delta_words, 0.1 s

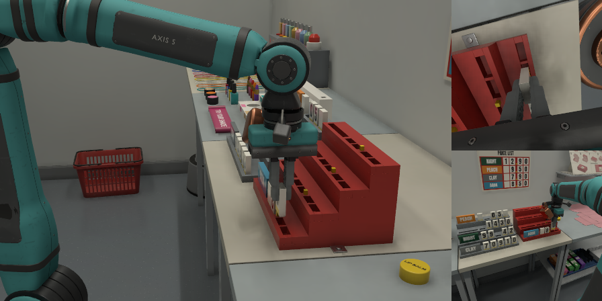R 94 351 829, 0 100 0, -99 0 -11, 11. Camera 432, 0 31 95, 100 1 0

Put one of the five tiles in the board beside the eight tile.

R right 1 down 5 tipaway 0 close 11
